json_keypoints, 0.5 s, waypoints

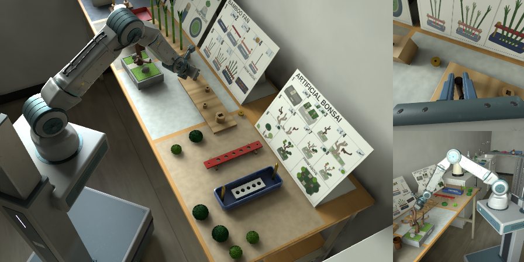R 686 -282 51, 64 -19 -74, -29 -96 0, 15. Base. Camera -539 -732 1214, 60 21 -77, 34 -94 1
{"arm": {"points": [608.4, -259.1, 139.7, 690.8, -265.0, 50.8, 680.7, -298.8, 50.7]}, "base": [0.0, 0.0, 0.000]}

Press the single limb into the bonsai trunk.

{"arm": {"points": [612.6, -259.7, 182.9, 689.8, -272.1, 91.2, 683.9, -291.7, 91.3]}, "base": [0.1, 0.0, 0.000]}
